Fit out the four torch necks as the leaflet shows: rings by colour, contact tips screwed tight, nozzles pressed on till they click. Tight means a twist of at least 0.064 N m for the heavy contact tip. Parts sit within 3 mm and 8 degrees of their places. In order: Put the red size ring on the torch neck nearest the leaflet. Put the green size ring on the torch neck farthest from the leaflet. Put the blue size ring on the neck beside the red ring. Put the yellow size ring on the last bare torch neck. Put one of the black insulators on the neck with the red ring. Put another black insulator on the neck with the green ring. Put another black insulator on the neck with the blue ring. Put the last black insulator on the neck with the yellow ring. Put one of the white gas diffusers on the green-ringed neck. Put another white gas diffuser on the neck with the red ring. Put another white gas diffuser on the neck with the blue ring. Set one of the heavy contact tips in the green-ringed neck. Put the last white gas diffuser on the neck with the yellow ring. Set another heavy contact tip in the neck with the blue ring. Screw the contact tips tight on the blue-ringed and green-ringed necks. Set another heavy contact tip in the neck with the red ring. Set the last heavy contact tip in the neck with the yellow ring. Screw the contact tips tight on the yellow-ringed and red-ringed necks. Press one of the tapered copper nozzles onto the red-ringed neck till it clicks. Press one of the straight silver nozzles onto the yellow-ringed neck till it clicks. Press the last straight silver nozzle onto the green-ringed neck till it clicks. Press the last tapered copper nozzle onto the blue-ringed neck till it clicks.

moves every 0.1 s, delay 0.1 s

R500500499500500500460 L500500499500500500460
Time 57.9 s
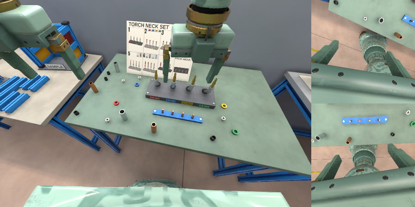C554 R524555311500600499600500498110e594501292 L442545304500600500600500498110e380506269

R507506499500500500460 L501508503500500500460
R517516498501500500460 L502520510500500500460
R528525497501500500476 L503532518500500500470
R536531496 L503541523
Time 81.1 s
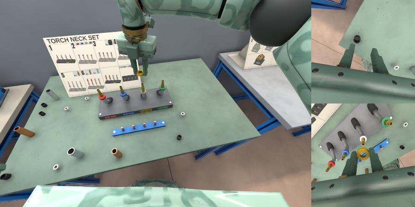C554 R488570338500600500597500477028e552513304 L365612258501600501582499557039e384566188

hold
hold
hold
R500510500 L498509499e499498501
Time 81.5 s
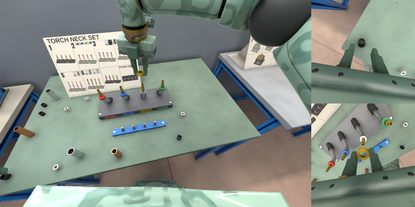C554 R488570338500600500597500477028e552513304 L363616256500600500582500557039e384565187

R500520500 L496517499e499497499
R500526500 L496519499e498496500
R501526500 L498517499e498495499
R501525500 L500511499e497493500
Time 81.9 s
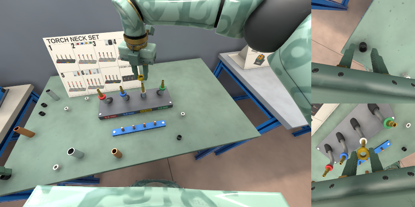C554 R488578338500600500597500477028e552517305 L362621256500600500582500557039e384564187

R500523500 L500505499500500500494e497493500
R500522500
R500522499 L500500500500500501467
R500518500
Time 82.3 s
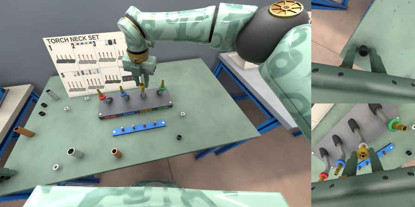C554 R488588338500600500597500477028e552523306 L362625256500600500582500557033e383562187

R500514500
R500509500 L500498499
R500506499 L500496499e497491499
L500492500e495486499
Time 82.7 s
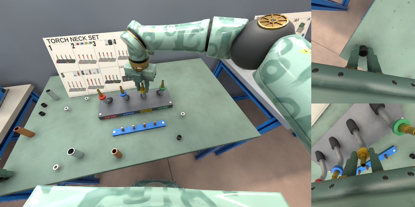C554 R488595338500600500597500477028e552527307 L362625256500600500582500557019e383562187

R500500500500500500519 L501489501e495487500
R500497500 L505483504
R500494500 L511477509
R501488499 L522472518
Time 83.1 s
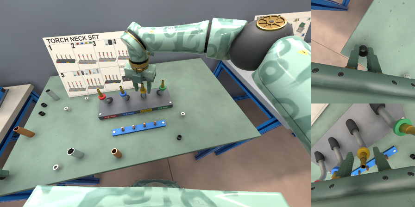C554 R488595338500600500597500477047e552527307 L363620257499600500582500557019e381556187

R501483499 L531471526500500499500e482483521
R501471499 L536472531e480485527
R503462496e505479497 L538474532e480484534
R514467485e521481498 L538476532e481483540
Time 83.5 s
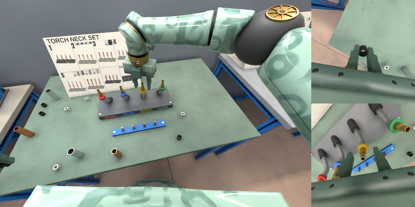C554 R488588338500600500597500477047e552523306 L374608267500600500582500557019e374549195

R526482474 L539477533e483486544
R532500467 L539476534e484488550
R534516464499500500492 L539477534500500500500e487489554
R533525464 L539479534
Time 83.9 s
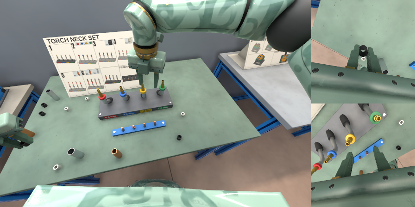C554 R495579330500600501597501477047e565517305 L389599280500600500582500557019e366542214

R533528465499500499500 L539479534
R533530466 L539479534
R532531466 L539479534
R531532466 L539480534
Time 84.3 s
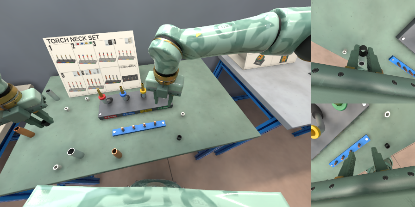C554 R511591314500600500597500477039e581522304 L408589297500600500582501557019e364536239

R530533468500500500500 L539480534
R528535470 L539480534
R525536472 L539480534
R517534481 L539480534501499500500
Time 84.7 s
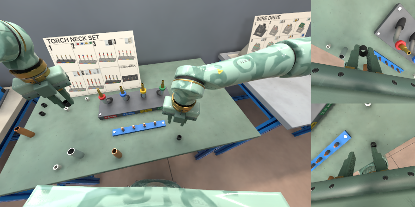C554 R522603302500600501597500477039e593530301 L423582310500600499582500557019e371530263

R508528491 L538481533
R503516497 L532483528
R501505499 L523487521
L512492510
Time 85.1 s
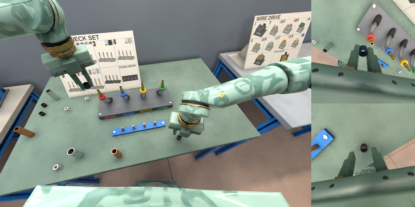C554 R528617295500600500597500478039e596537300 L441573325500600499582501558019e383523281

L503497503
hold
hold
hold
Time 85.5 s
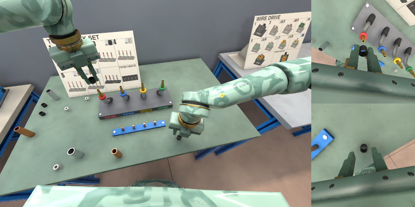C554 R529617295500600500597500477039e596537300 L444571328500600500582500558019e386521284

hold
R500509498 L499509500
R501518497 L499519500
R501520497 L500524500
R500517499 L500524500
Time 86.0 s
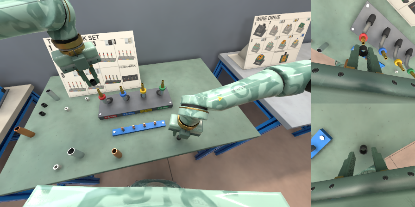C554 R529621294500600500597500477039e596540301 L444575328500600500582500558019e386524285

R500511499 L500523499
R500505499500500500494 L500522499
L500520499
R500500500500500500467 L500518499
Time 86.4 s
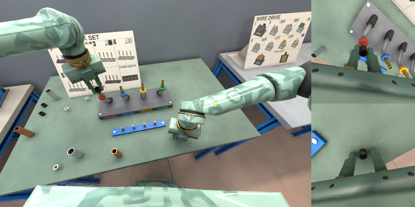C554 R529626294500600500597500478033e595543301 L444585329500600500582500558019e385529285

L500513499
L500509499
R500498499
R500496499 L500500499500500500520
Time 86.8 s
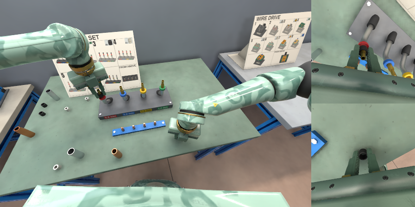C554 R529626294500600500597500478019e595543301 L444591328500600500582500558019e385532285

R500493500 L500497500
R500489500 L500494500
R499481503 L500489500
R496473509 L499484499
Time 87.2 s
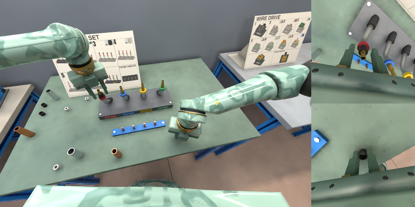C554 R529624294500600500597500478019e595541301 L444591328500600500582500558039e385532285

R492465519e497480502 L494474499
R489459529e494477502 L486468499
R487458534 L471473499
R485459536 L457484498
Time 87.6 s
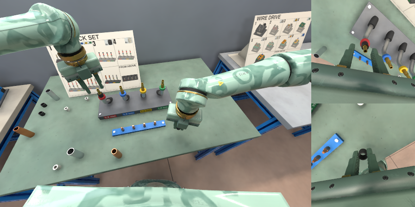C554 R526609302500600500597500477019e595532301 L441580328500600500582500558039e384527283

R484461537 L449498497
R485462538 L448506498
R485463539 L449512498
R485463539 L449516498
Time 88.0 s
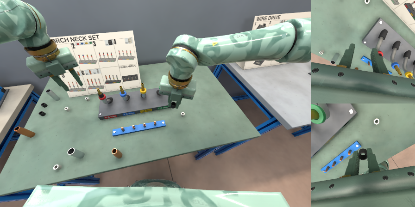C554 R519592318500600499597500477019e588522302 L421578328501600500582499557039e375528271

R484464539 L450519497
R485466539 L451520497
R487473534 L452521498
R490481526 L453523498
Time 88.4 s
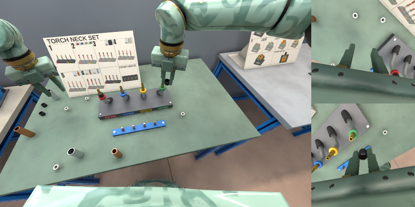C554 R513579333500600499597500478019e577514304 L402585327501600500582500558039e369533260

R495491514 L453524498
R499497504 L454525498
L455526498
L456528498
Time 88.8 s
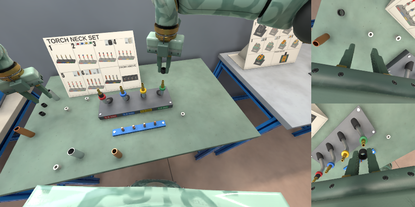C554 R510572343500600500597500478019e571512304 L379596326501600500582500558039e367537254

L457530498
L460531498
L470528499
L481523500
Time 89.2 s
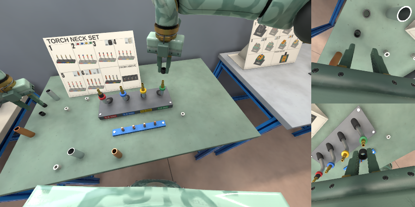C554 R510572343500600500597500477019e571512304 L360609325501600500582500558039e367540254

L491513500
hold
hold
hold
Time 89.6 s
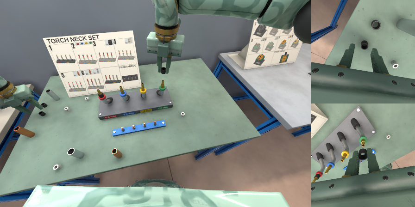C554 R510572343500600500597500477019e571512304 L355616325501600500582500558039e368542256

L501499500500501501500
hold
R500505500 L501504500500500500500
R500514499 L503513500
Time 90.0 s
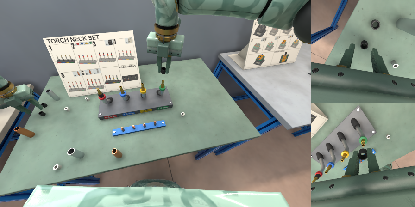C554 R510572343500600500597500477019e571512304 L355616325500600500582500557039e368542256

R500521499 L504520500
R500523500 L502520500
R500523500 L500514499
R500523499 L500507499
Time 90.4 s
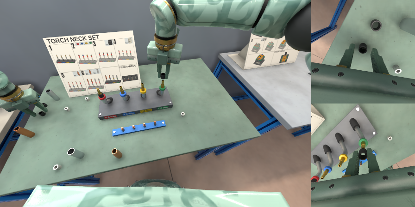C554 R510580343500600500597500477019e571517305 L356623325500600500582500557039e369544258

R501521499 L500502499500500500494
R501520499
R500516500 L500500500500500500467
R500511500
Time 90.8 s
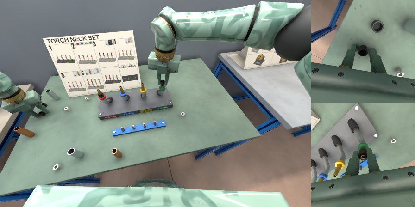C554 R510590343500600500597500477019e571522306 L356625325500600500582500557033e369545258

R500505500 L500499500
L500498499
R500498499500500500520 L500495499
R500496499 L500492499
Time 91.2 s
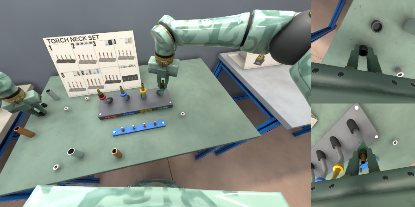C554 R510593343500600500597500477019e571524306 L356625325500600500582500557019e369545258

R500491499 L503487500
R500485500 L507482501
R503476498 L516476501
R507466494 L529471501
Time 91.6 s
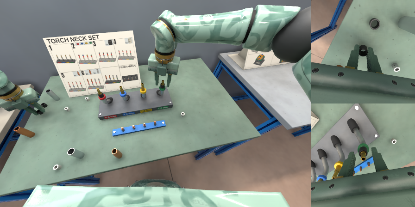C554 R510589343500600500597500477039e571522306 L357620325500600500582500557019e368543256

R517470487 L539469502
R531489478 L544470503e499490499
R538511474 L547473503e501490504
R537528476 L548474503
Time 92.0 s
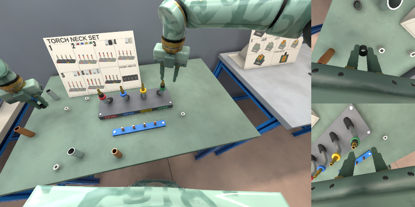C554 R517579337500600501597500477039e580515303 L372607326499600500582500557019e367539255

R531539478 L548475503
R526545481e528527494 L548476503
R521548485 L548476503
R517551489 L549476503
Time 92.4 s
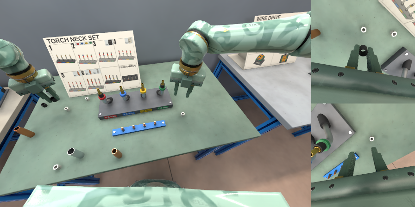C554 R531594328500600500597500477039e595523300 L392596328499600500582500557019e369536259

R511546492 L549477503
R506538495 L549478503
R503525498 L549479503500500499500
R501511499 L549479503
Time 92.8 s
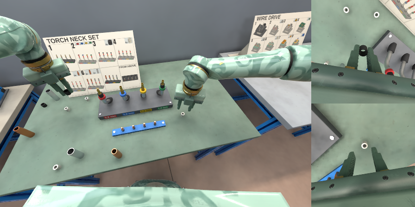C554 R536614324500600500597500477039e599534299 L413586329499600500582501557019e373532268

L549480503
L549480503e524481528
L549481503
L550481503
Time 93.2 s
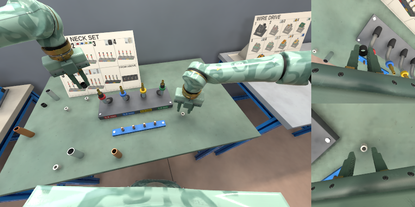C554 R536617324500600500597500477039e599536299 L434578331500600500582500557019e382526280

L550484503
L550485504
L544490503
L535497502
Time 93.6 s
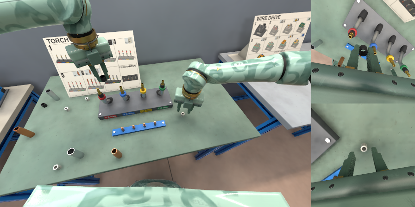C554 R536617324500600500597500477039e599536299 L453572332500600500582500557019e395518292

L522502501
L509502500
hold
hold
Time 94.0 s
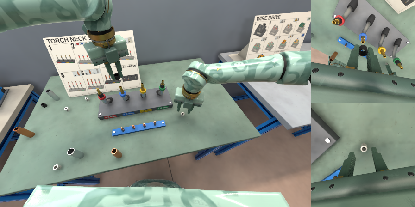C554 R536617324500600500597500477039e599536299 L466571333500600500582500557019e403517296

hold
L500509499
L500518498
L500523499
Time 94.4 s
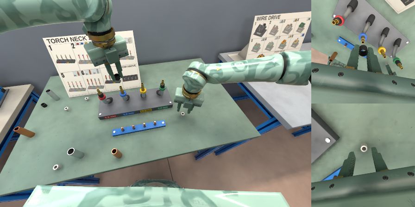C554 R536617324500600500597500477039e599536299 L466571333500600500582500557019e403518297

L500523499
L500523499
L500522499
L500521499
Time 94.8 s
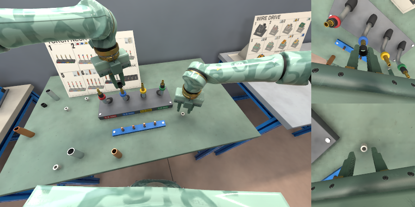C554 R536617324500600500597500477039e599536299 L466582333500600500582500557019e402523298

L500518499
L499513499
L500508499
L500504499
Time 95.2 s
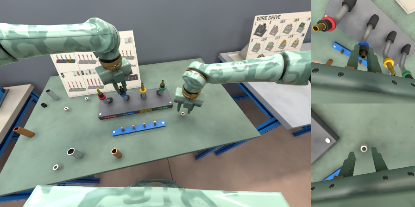C554 R536617324500600500597500477039e599536299 L466590333500600500582500557019e402528298

L500501499500500500520
L500498499
L500494500
L500488500
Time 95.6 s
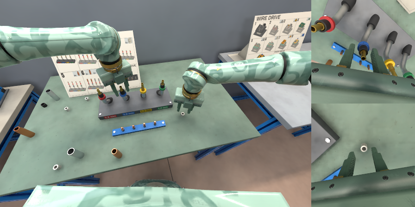C554 R536617324500600500597500477039e599536299 L466591333500600500582500557039e402529298

L499481500
L494471500500501500500
L485463500500502501500e490484491
L470467501500504500500
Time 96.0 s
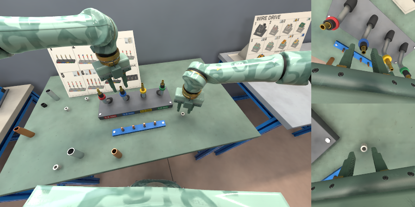C554 R536617324500600500597500477039e599536299 L465583333500600500582500557039e401524297

L457478502499507500500
L449490502499508500500
L446499502500508501500
L445505502500508501500
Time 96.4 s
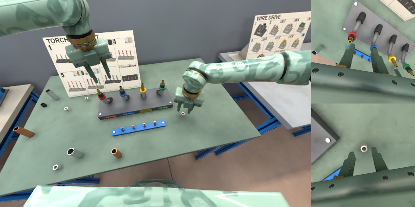C554 R536616324500600500597500477039e599536299 L448573334501600500587499549039e391522289

L445509502500509500500
L446513502500509500500
L447515502500508501500
L448517502500508501500
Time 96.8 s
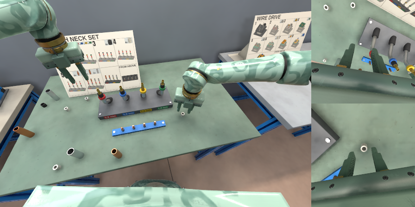C554 R536616324500600500597500477039e599536299 L428576335501600500592499539039e379528278

L449518502500508501500
L449519502500508501500
L449520502500508501500
L450521502500507500500
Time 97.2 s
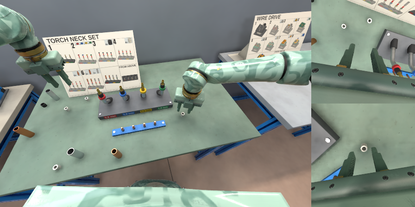C554 R536616324500600500597500477039e599536299 L403584336500600500597500526039e373533269

L450522502500507500500
L451523502501508501500
L452524502501508501500
L452525502501507501500
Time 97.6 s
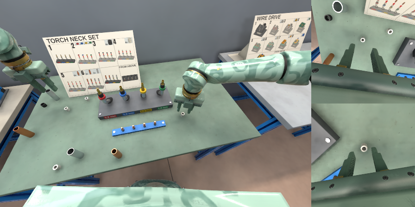C554 R536616324500600500597500477039e599536299 L381594337501600500599499515039e371538265

L452527503501507501500
L453528503500507501500
L457529503500507501500
L467526502501505501500
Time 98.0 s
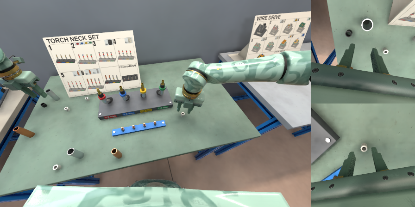C554 R536616324500600500597500477039e599536299 L360606337501600499600499504039e372542267

L478522501501504501500
L489513501
hold
hold
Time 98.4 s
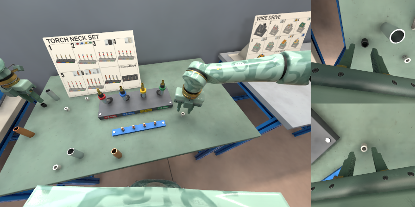C554 R536616324500600500597500477039e599535299 L350615338500600499600500498039e376547271

hold
hold
hold
L502509500
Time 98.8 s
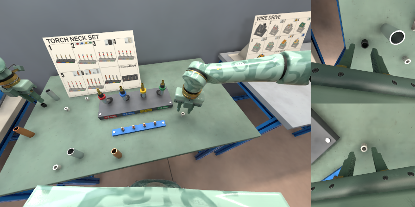C554 R536616324500600500597500477039e599536299 L350615338500600500600500498039e376547271

L504518500
L503520500
L502517500
L501511500
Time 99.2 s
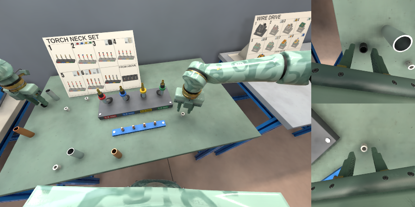C554 R536616324500600500597500477039e599536299 L351622338500600500600500498039e377549272

L500505500
hold
hold
L500499499500500500494
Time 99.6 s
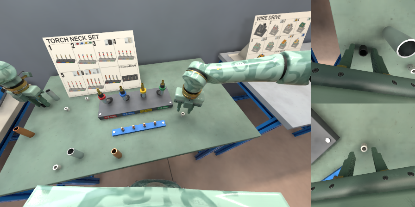C554 R536616324500600500597500477039e599536299 L351625338500600500600500498039e378551273

hold
hold
L501499500500500500467
hold
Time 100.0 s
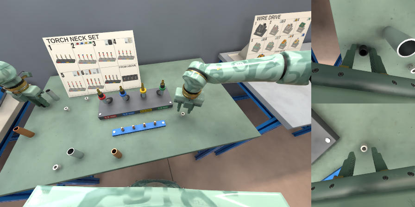C554 R536616324500600500597500477039e599536299 L351625338500600500600500498020e378551273

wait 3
L500498499
L500496499
L500494499
L501491500
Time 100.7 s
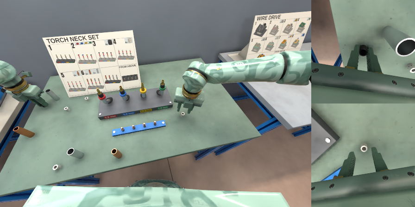C554 R536616324500600500597500477039e599536299 L351624338500600500600500498019e377551273

L505485500
L511480499e493486491
L525475499
L538473499
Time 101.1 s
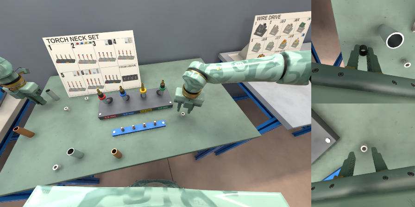C554 R536616324500600500597500477039e599536299 L353618338499600500600501498019e375547271

L546475499500500499500
L548477499
L550478499
L550478499
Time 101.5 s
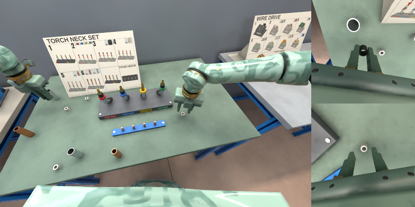C554 R536617324500600500597500477039e599536299 L371608338499600501600501498019e372542266

L551479499
L551480499
L551480499
L551481500
